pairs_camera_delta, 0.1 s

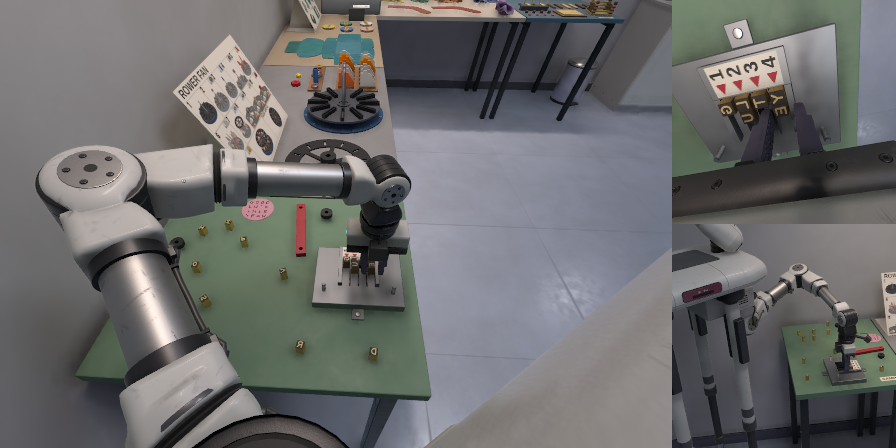R 76 91 642, 0 70 71, 100 4 -4, 23. Base. Camera 572, 0 -69 -72

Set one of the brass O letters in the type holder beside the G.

position x=+0 y=-7 z=-7 | base forward=+0 left=+0 turn_left=+0.0
